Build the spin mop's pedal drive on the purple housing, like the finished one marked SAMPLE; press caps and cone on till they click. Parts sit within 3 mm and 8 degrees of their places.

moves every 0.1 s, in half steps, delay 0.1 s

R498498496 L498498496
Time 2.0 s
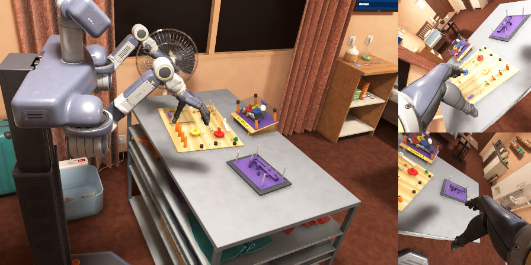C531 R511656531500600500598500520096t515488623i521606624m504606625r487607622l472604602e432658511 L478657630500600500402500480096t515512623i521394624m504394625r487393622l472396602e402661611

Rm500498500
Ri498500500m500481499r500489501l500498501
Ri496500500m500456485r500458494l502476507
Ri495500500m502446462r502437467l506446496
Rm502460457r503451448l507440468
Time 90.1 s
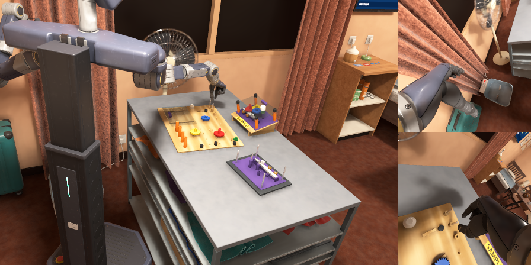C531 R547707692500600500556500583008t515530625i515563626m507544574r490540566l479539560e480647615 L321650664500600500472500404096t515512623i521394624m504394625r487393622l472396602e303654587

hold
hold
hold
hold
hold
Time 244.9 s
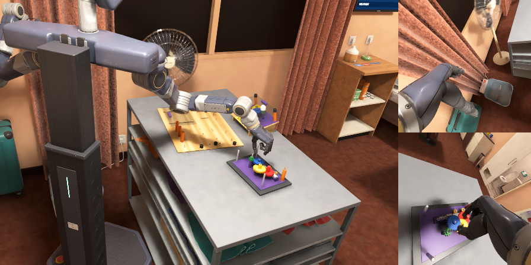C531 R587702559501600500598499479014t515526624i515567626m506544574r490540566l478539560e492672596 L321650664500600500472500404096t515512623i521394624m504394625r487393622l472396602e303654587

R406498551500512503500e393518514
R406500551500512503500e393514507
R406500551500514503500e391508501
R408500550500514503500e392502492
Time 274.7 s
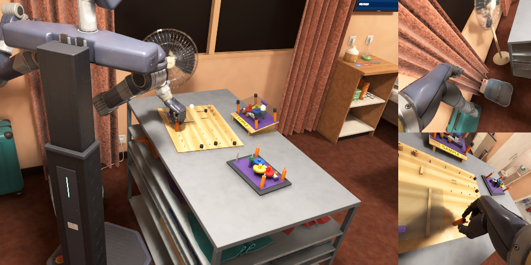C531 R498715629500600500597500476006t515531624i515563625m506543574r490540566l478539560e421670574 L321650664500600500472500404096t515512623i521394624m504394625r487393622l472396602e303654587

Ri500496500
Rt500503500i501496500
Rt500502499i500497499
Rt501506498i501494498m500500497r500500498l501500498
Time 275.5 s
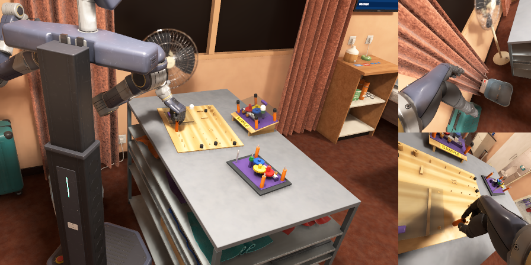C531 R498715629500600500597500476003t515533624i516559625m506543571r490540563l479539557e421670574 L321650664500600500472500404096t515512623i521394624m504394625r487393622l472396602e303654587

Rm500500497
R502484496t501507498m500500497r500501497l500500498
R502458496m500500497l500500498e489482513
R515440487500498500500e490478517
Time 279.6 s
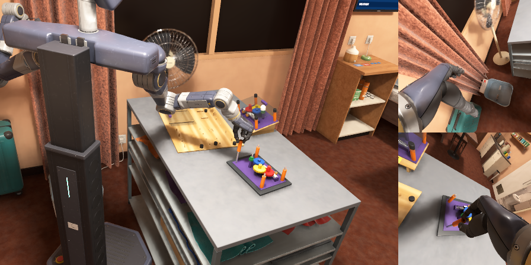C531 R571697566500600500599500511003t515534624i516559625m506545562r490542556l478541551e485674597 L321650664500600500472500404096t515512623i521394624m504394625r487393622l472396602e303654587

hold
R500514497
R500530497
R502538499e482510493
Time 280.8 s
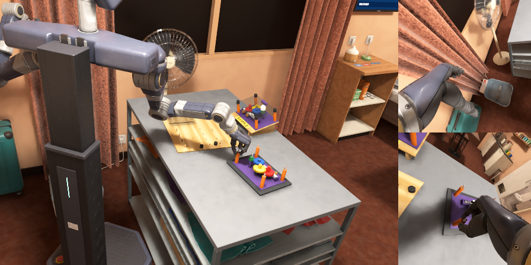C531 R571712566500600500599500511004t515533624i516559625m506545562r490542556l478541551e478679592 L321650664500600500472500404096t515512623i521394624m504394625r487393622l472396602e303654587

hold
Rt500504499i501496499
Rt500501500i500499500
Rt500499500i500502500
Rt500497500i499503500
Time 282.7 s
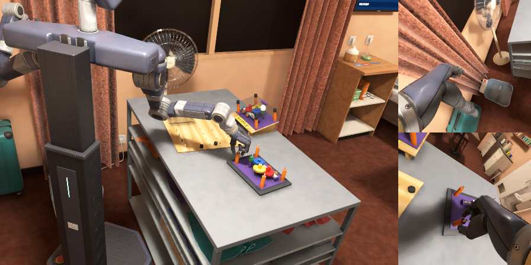C531 R571712566500600500599500511011t515528624i515565625m507543574r490540566l478539559e478679592 L321650664500600500472500404096t515512623i521394624m504394625r487393622l472396602e303654587

R500472497
R500446497
R500458497
hold
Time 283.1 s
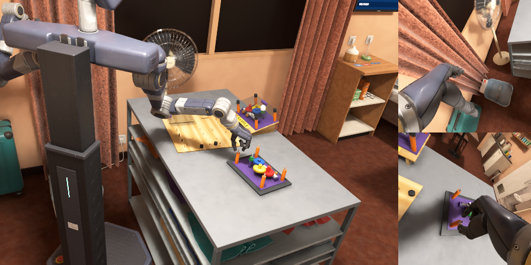C531 R571705566500600500599500511011t515528624i515565625m507543574r490540566l478539559e481677594 L321650664500600500472500404096t515512623i521394624m504394625r487393622l472396602e303654587

hold
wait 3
Rt500496501i500506501m499500504
Rt500483503i500517502m499505523
Rt500470501i502530501m498528543
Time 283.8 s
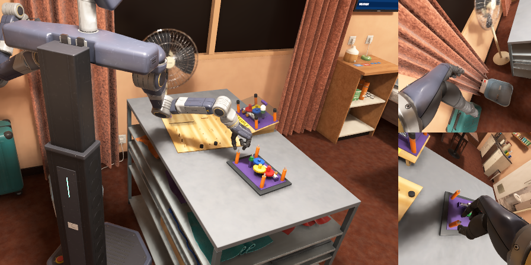C531 R571705566500600500599500511020t515523626i515573627m507543582r490540566l478539559e481677594 L321650664500600500472500404096t515512623i521394624m504394625r487393622l472396602e303654587

Rt500467498i505532498m498549544
Rt500476496i508522496m500549525
Rm503534506
Rm502519500
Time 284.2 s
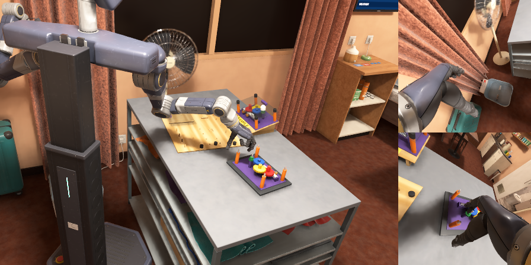C531 R571705566500600500599500511095t515489623i522602625m505597626r490540566l478539559e481677594 L321650664500600500472500404096t515512623i521394624m504394625r487393622l472396602e303654587

hold
hold
hold
hold
R495472506t500511502i501496500m500494500e502486513
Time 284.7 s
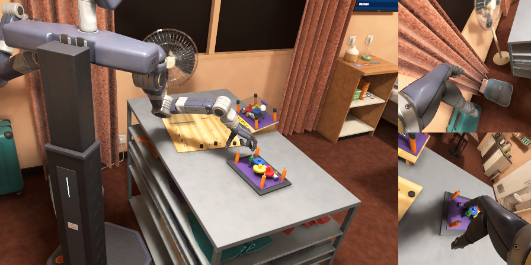C531 R570704566500600500599500511096t515488623i523602626m506606626r490540566l478539559e481677594 L321650664500600500472500404096t515512623i521394624m504394625r487393622l472396602e303654587

R483448517500498500500t500517502i501490500m500488500e499478523
R462460543500496500500t500515501
R441486565500496500500t500511500m500489500
R433502574500496500500t500510500i500493499m500489500
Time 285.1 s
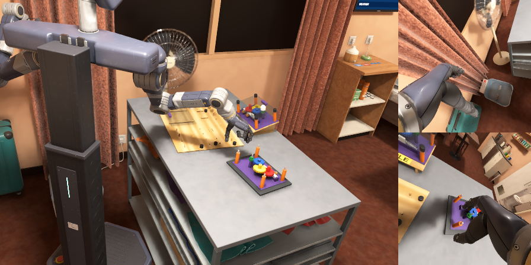C531 R561698577500600500599500513070t515507625i524591626m506592626r490540566l478539559e473675597 L321650664500600500472500404096t515512623i521394624m504394625r487393622l472396602e303654587

R431506575500494500500t500513500i500490500m500488500e401500493
R431508575501494502500t500512500i500489500m500488500
R432508577501494502500t500510500i500488500m500488500
R434510576t500509500i500488500m500487500
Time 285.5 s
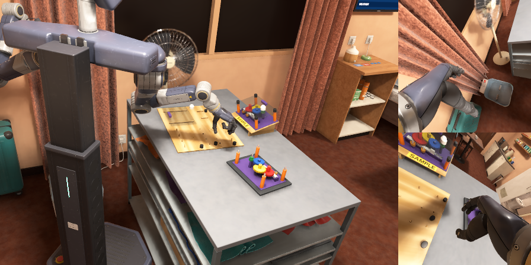C531 R548699592501600500599499517043t515520625i524578626m506578626r490540566l478539559e451675594 L321650664500600500472500404096t515512623i521394624m504394625r487393622l472396602e303654587

R432510577501496502500t500508500i500488500m500489500
R432510577500494503500t501503499i499497499m500497499r500500499e426478480
R434508576498494501500t500502500i500496500m500497500r499500500e433474480
R434508576500494500500t500503499m500497499
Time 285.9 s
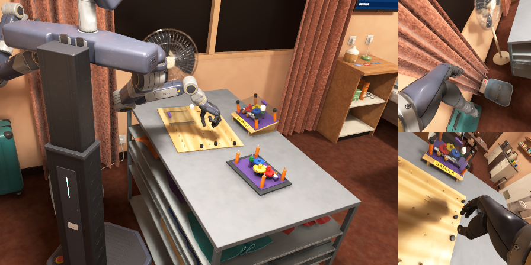C531 R533701609500600500598500520028t515526624i524569625m506569625r490540566l478539559e435671589 L321650664500600500472500404096t515512623i521394624m504394625r487393622l472396602e303654587

R432510577500494500500t500507499i500495500m500495499r500501498l501500498
R432508577501494502500t500501500i500499500m500499500r500501500l501500500
R434508576t500498501r500500501
R434508576500496500500l500500501
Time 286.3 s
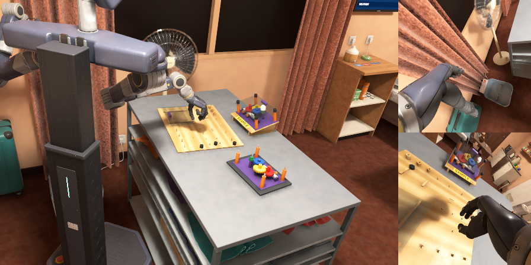C531 R518703627500600500597500524022t515529624i524566626m506566625r490540566l479539559e425667584 L321650664500600500472500404096t515512623i521394624m504394625r487393622l472396602e303654587

R432508577500494500500t500498500
R432508577500494500500e482482499
R434508576501494502500e485482503
R434508576501494502500e492484506
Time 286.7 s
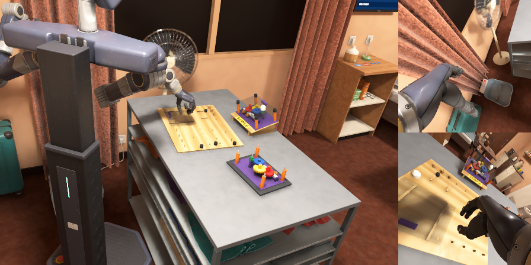C531 R501705646500600500596500529024t515527624i524566626m506566625r490540566l479539560e421663583 L321650664500600500472500404096t515512623i521394624m504394625r487393622l472396602e303654587

R434508576500494500500e497488510
R436512572500496500500e499488513
R443518564501496502500
R462528543
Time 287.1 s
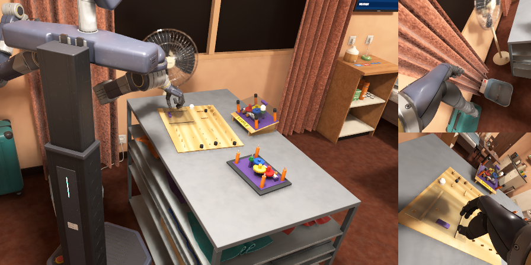C531 R489708660500600500595500531024t515527624i524566626m506566625r490540566l479539560e421661585 L321650664500600500472500404096t515512623i521394624m504394625r487393622l472396602e303654587

R481534521
R494522505
R500506497
R502500496
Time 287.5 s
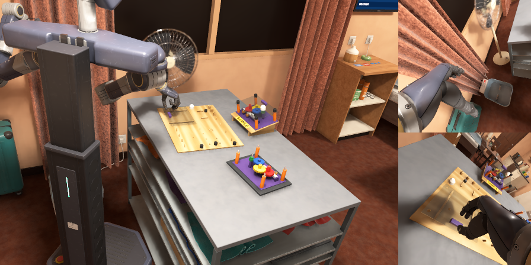C531 R486713663500600500595500532024t515527624i524566626m506566625r490540566l479539560e422662585 L321650664500600500472500404096t515512623i521394624m504394625r487393622l472396602e303654587

hold
hold
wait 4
R503498498
hold
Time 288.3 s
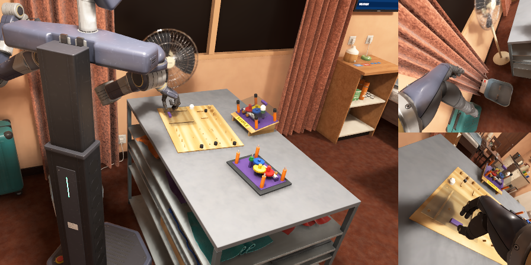C531 R486713663500600500595500532024t515527624i524566626m506566625r490540566l479539560e422662585 L321650664500600500472500404096t515512623i521394624m504394625r487393622l472396602e303654587

hold
hold
R503522498
R503546498
R502548496
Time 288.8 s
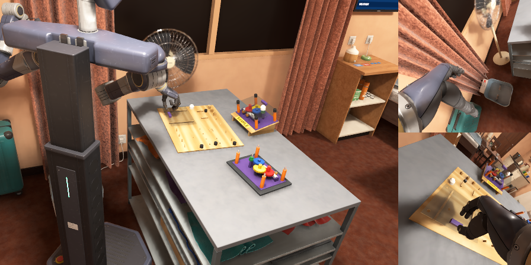C531 R487716663500600500595500532024t515527624i524566626m506566625r490540566l479539560e423665585 L321650664500600500472500404096t515512623i521394624m504394625r487393622l472396602e303654587

R500536497e508510497
R500518497e503502500
hold
hold
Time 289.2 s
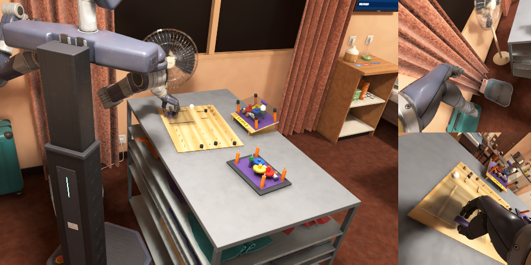C531 R487722663500600500595500532024t515527624i524566626m506566625r490540566l479539560e424666584 L321650664500600500472500404096t515512623i521394624m504394625r487393622l472396602e303654587

Rt500505500i500494500m500495500
hold
Rt500505500i500493500m500495500
Rt500504500i500493500m500495500
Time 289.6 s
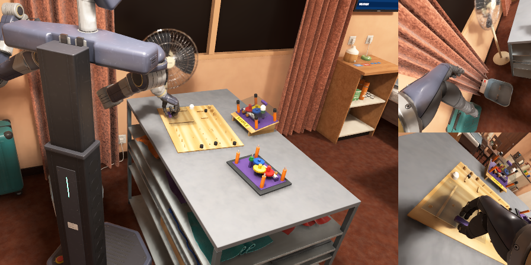C531 R487722663500600500595500532016t515531624i524562626m506562625r490540566l479539560e424666584 L321650664500600500472500404096t515512623i521394624m504394625r487393622l472396602e303654587

Rt500499500i500493500m500495500
R502502499i499493500m500495500
R502502499500500500500t500502500i499497499m500499500
Rt501514497i499495498m500497498r500500499l500500499
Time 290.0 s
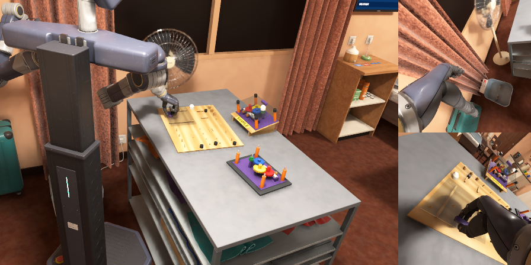C531 R487722663500600500595500532012t515529625i524555627m506557626r490540566l479539560e424666585 L321650664500600500472500404096t515512623i521394624m504394625r487393622l472396602e303654587

Rt502524492i498491496m500493496r500500497l501500497
Rt503528489i497487494m500489494
Rr500500497l501501497
Rt503527489i497485494m499488494r500500497l501500497
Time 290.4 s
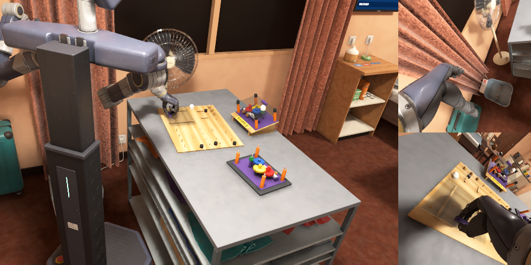C531 R486722663500600500595500532008t515533624i524556626m507556625r490540563l479539557e424666584 L321650664500600500472500404096t515512623i521394624m504394625r487393622l472396602e303654587

Rr500500497l500500498
Rr500500497l500500498
hold
R502486499r500501497l500501498
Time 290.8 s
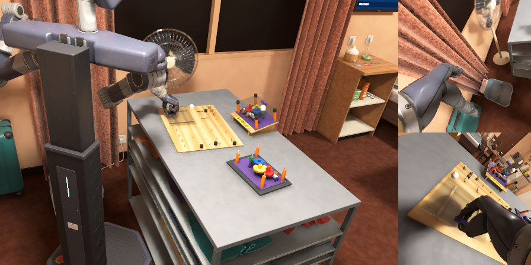C531 R487722663500600500595500532008t515533625i525556626m507556625r490540560l479540554e424666584 L321650664500600500472500404096t515512623i521394624m504394625r487393622l472396602e303654587

R502458496
R513440483500498500500
R532444462r500501499l500501499e484486495
R546458444502498499500e486496488
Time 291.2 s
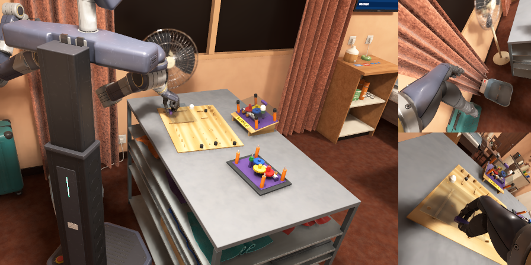C531 R488714661500600500595500532008t515533624i525556626m507557625r490541558l478540552e422663584 L321650664500600500472500404096t515512623i521394624m504394625r487393622l472396602e303654587

R553476434502496499500e493506483
R557486433r500501499l500501499e499512486
R559488432499496498500e505514489
R557488433e506514491
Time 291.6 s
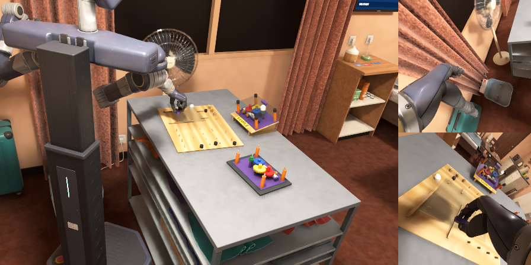C531 R500709647500600501594500534008t515533624i525556626m507557625r490542557l478542551e421665581 L321650664500600500472500404096t515512623i521394624m504394625r487393622l472396602e303654587

R556488431500498497500t504526489r499501499e510514493
R556486431502498499500
R558486430502496499500
R558488430
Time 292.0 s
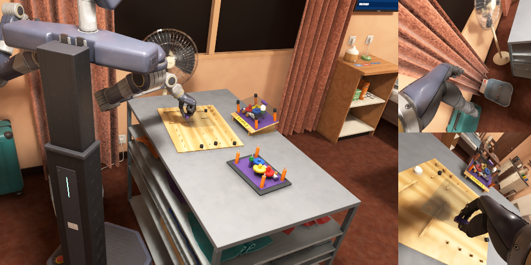C531 R512706633501600501593499537008t515533624i525556626m507557625r490543556l478542551e424669580 L321650664500600500472500404096t515512623i521394624m504394625r487393622l472396602e303654587

R556488431499496498500
R556488431
R557488433502498499500
R558488430502496499500t505526490m498487493
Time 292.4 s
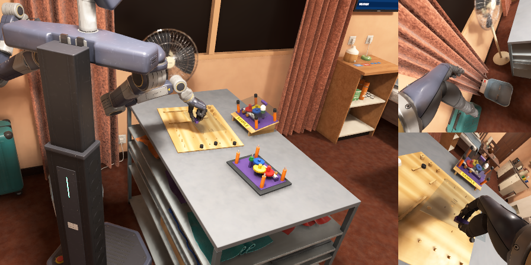C531 R524704618502600501592498539008t515533624i525556626m507557625r490543556l478542551e431674581 L321650664500600500472500404096t515512623i521394624m504394625r487393622l472396602e303654587

R558488430
R556488431502498499500
R557488433502496499500e561522515
R556488431e566520516
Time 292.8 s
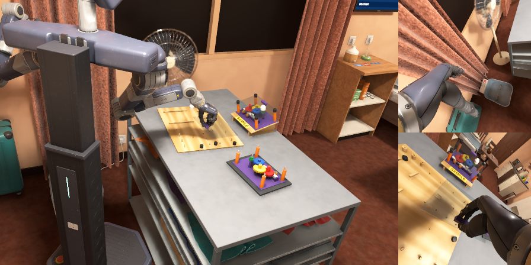C531 R538701602502600501591497542008t515533624i525556626m506557625r490543556l478542551e444680584 L321650664500600500472500404096t515512623i521394624m504394625r487393622l472396602e303654587

R556488431500498497500e571518512
R556488431500496497500e576514509
R558488430
R558488430502498499500
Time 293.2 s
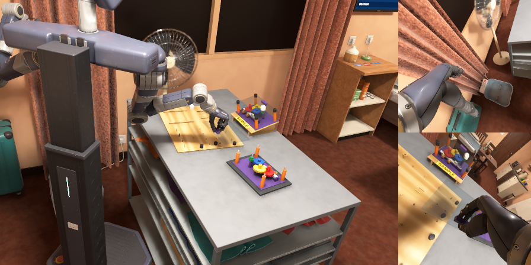C531 R550699587503600501590497544008t515533624i525556626m506557625r490543556l478542551e461683586 L321650664500600500472500404096t515512623i521394624m504394625r487393622l472396602e303654587

R556490431502498499500
R556488431502496499500
R556488431e593486509
R558488430500498497500e594480506
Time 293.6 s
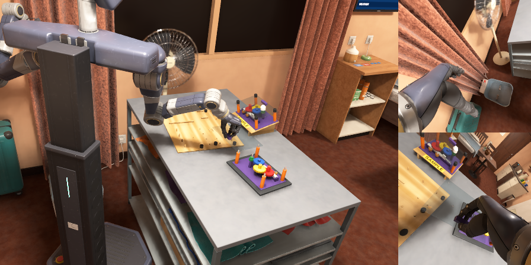C531 R562697573503600502589496546008t515533624i525556626m506557625r490543556l478542551e480682588 L321650664500600500472500404096t515512623i521394624m504394625r487393622l472396602e303654587

R556488431500498497500e591478495
R556488431500498497500e589476487
R556488431502498499500e586474479
R556492431502496499500e580474471
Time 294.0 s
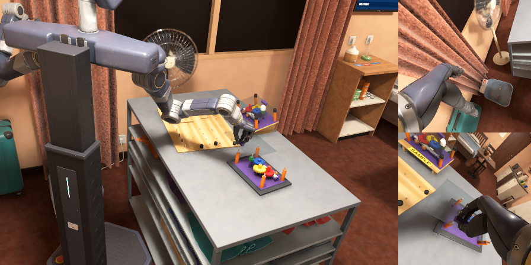C531 R573695560504600502588495548008t515533624i525556626m506557625r490543556l478542551e500677585 L321650664500600500472500404096t515512623i521394624m504394625r487393622l472396602e303654587

R555500433e572476467
R541514445500498497500
R522532469
R508532487
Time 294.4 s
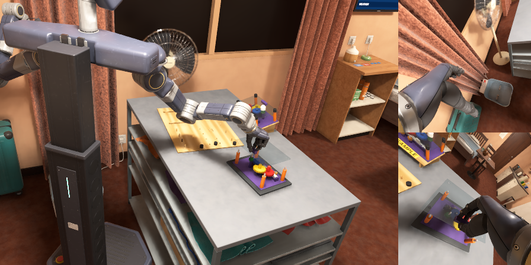C531 R584698548504600503586495550008t515533624i525556626m506557625r490543556l478542551e511674579 L321650663500600500472500404096t515512623i521394624m504394625r487393622l472396602e303654587

R500516497
R499502498
hold
hold
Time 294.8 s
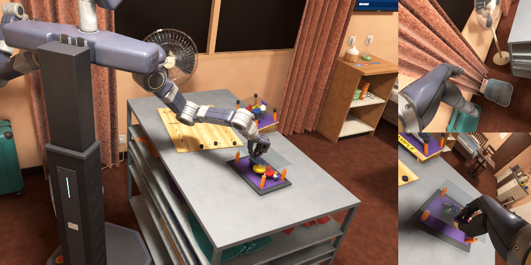C531 R584700548504600503586495550008t515533624i525556626m506557625r490543556l478542551e510675579 L321650664500600500472500404096t515512623i521394624m504394625r487393622l472396602e303654587

hold
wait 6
R499498498
Rt505526490i495484494
hold
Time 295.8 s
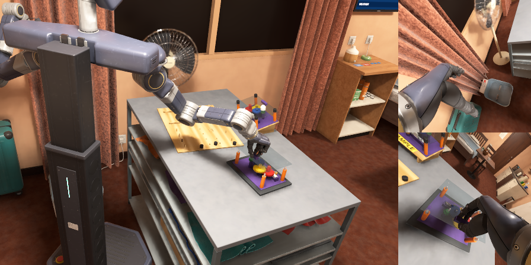C531 R584700547504600503586495550008t515533624i525556626m506557625r490543556l478542551e510675579 L321650664500600500472500404096t515512623i521394624m504394625r487393622l472396602e303654587

hold
R498502497
R495506496500502500500
R495508496500504497500
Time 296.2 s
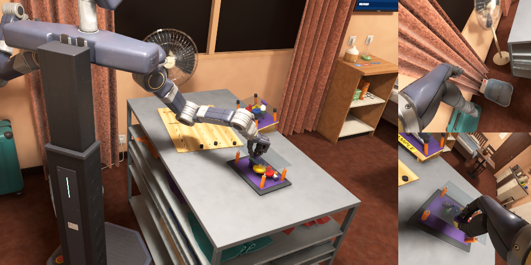C531 R584700547504600503587495550008t516533624i524557627m506557625r490543556l478542551e509676579 L321650664500600500472500404096t515512623i521394624m504394625r487393622l472396602e303654587

R496508495
R498508497
R499510498
R499510498
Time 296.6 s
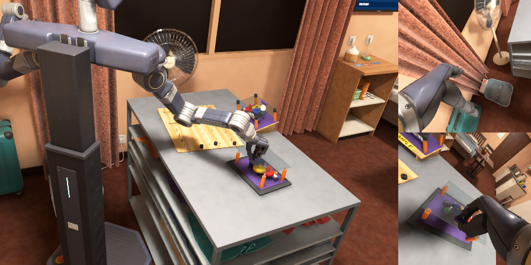C531 R583703547506600503587494548008t516533624i524557627m506557625r490543556l478542551e507677579 L321650664500600500472500404096t515512623i521394624m504394625r487393622l472396602e303654587

R500510497
R500510497
R500512497t504526490i497484493m499489495
R500518497
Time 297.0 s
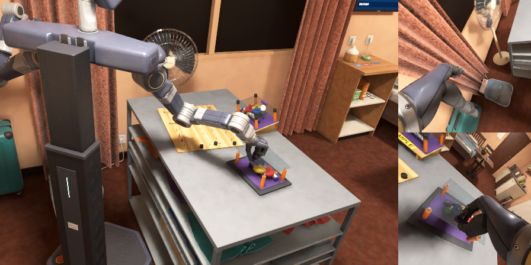C531 R583704547507600503587493548008t516532625i524556626m506556625r490543556l478542551e507677579 L321650664500600500472500404096t515512623i521394624m504394625r487393622l472396602e303654587

R502500499500500500500
hold
hold
hold
